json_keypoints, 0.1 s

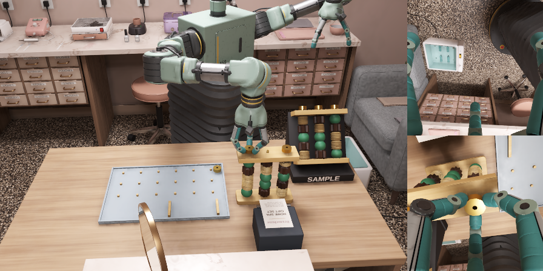R 550 -324 203, 0 0 -100, -98 -22 0, 22, tips 0 -19 146, 16 10 145, -16 10 145. L 351 286 339, 0 0 -100, 0 -100 0, 142, tips 0 82 147, 71 -41 147, -71 -41 147. Base. Camera 1208 -1007 859, -66 52 -54, 62 78 -2
{"right": {"points": [549.6, -324.3, 322.8, 570.2, -319.4, 202.9, 529.2, -328.8, 202.8], "thumb": [0.0, -19.0, 145.9], "index": [16.4, 9.8, 145.3], "middle": [-16.1, 10.1, 145.4]}, "left": {"points": [351.0, 286.2, 459.4, 350.8, 205.0, 339.5, 350.8, 367.1, 339.3], "thumb": [0.0, 82.0, 146.6], "index": [71.1, -41.0, 146.5], "middle": [-71.1, -41.0, 146.5]}, "base": [0.0, 0.0, 0.000]}

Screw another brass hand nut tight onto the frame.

{"right": {"points": [549.5, -324.3, 321.7, 562.4, -329.0, 201.7, 536.8, -319.4, 201.7], "thumb": [0.0, -7.6, 141.1], "index": [3.7, 2.5, 138.7], "middle": [-5.0, 0.3, 138.5]}, "left": {"points": [351.0, 286.0, 459.4, 350.9, 204.9, 339.5, 350.9, 367.0, 339.3]}}
